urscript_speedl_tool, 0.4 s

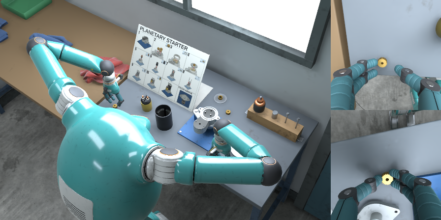R 132 1448 880, 0 100 -1, -69 1 72, 13, tips 0 -15 145, 12 14 147, -12 16 147. L -358 1417 1218, -1 100 1, 78 1 -63, 32, tips 0 25 146, 12 -24 146, -12 -24 146. Base. Camera 1465, -6 78 63, 100 8 0

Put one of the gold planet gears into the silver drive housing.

speedl(in_tool([0.000, 0.000, -0.013, 0.00, 0.00, 0.00]), a=5) # right
rq_move(254) # right
set_thumb([0.000, 0.000, 0.000]) # right
set_index([0.000, 0.000, 0.000]) # right
set_middle([0.000, -0.003, 0.000]) # right
speedl(in_tool([0.000, 0.000, 0.000, 0.00, 0.00, 0.00]), a=5) # left
rq_move(191) # left
set_thumb([0.000, 0.000, 0.000]) # left
set_index([0.000, 0.000, 0.000]) # left
set_middle([0.000, 0.000, 0.000]) # left
set_base([0.000, 0.000, 0.000])
